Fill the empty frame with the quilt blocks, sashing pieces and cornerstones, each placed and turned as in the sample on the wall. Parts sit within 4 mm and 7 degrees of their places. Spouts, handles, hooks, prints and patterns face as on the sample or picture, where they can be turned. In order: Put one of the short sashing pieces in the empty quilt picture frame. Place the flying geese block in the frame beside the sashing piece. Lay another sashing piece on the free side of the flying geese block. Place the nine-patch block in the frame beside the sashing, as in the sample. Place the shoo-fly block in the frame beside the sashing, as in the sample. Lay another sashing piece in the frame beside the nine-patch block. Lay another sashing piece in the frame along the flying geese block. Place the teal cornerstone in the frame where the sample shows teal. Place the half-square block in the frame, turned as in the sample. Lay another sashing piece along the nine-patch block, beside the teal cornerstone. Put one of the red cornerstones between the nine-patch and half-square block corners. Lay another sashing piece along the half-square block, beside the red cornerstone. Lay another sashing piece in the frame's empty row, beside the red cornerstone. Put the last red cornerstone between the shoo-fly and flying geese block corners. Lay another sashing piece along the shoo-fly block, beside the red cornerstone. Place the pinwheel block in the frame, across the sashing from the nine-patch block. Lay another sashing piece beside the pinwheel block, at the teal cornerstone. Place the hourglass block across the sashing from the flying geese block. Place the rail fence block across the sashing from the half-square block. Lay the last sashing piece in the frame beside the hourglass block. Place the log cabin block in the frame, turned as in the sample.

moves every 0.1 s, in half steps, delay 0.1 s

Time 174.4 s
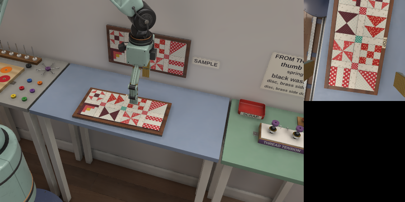C542 R496703496500600500525500597176e418537464

hold
hold
hold
hold
hold
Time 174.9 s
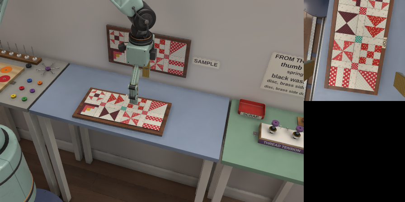C542 R496703496500600500525500597176e418537464

done
